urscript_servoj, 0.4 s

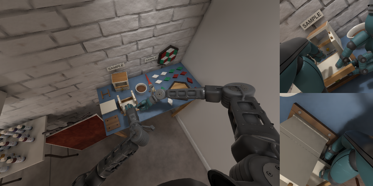R joints 64 54 -102 99 124 -32 99, 454 -82 68, -1 100 -8, 4 -7 -100, 2, tips 16 38 124, 24 55 125, 8 54 125, -10 43 56. L joints 16 12 -68 115 -33 -87 65, 413 -50 98, 34 0 -94, -94 0 -34, 96, tips 15 12 123, 21 -106 124, 4 -106 125, -13 -107 121. Torso joints 442. Camera 220 -24 737, 44 -18 -88, -38 -93 0
servoj([1.1177, 0.9409, -1.7744, 1.7335, 2.1657, -0.5516, 1.7244]) # right
rq_move(250) # right
set_thumb([0.016, 0.038, 0.124]) # right
set_index([0.024, 0.055, 0.125]) # right
set_middle([0.008, 0.054, 0.125]) # right
set_ring([-0.010, 0.043, 0.056]) # right
servoj([0.2849, 0.2158, -1.1786, 2.0124, -0.5736, -1.5256, 1.1374]) # left
rq_move(0) # left
set_thumb([0.015, 0.012, 0.123]) # left
set_index([0.021, -0.106, 0.124]) # left
set_middle([0.004, -0.106, 0.125]) # left
set_ring([-0.013, -0.107, 0.121]) # left
set_torso([0.442])

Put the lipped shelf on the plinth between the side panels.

rq_move(226) # right
set_thumb([0.015, 0.033, 0.123]) # right
set_index([0.024, 0.061, 0.125]) # right
set_middle([0.007, 0.060, 0.125]) # right
set_middle([0.004, -0.107, 0.125]) # left
